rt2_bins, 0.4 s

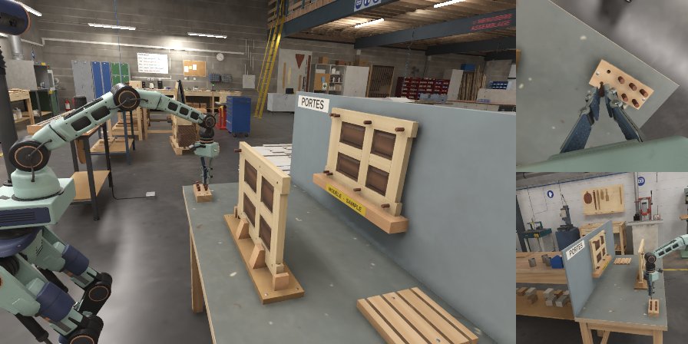R 648 188 103, 0 1 -100, -71 70 0, 12. Base. Camera 463 -1147 564, 30 91 -30, 95 -30 4

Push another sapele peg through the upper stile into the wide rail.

0 128 111 143 125 110 133 255 128 128 128
